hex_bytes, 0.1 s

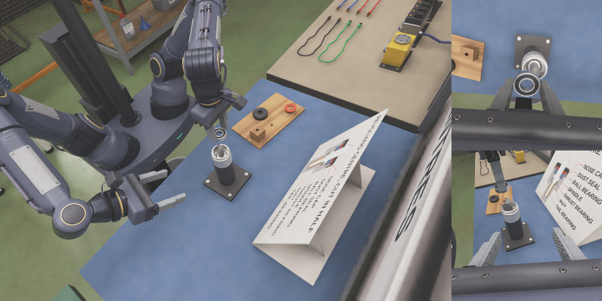R -217 588 347, 71 45 54, 60 0 -80, 80. L -103 594 515, 0 100 1, -60 0 -80, 41. Base. Camera 832, -11 79 60, 99 14 0

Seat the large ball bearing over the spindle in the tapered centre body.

80080080080080080046C812838849800800800B3E800800800
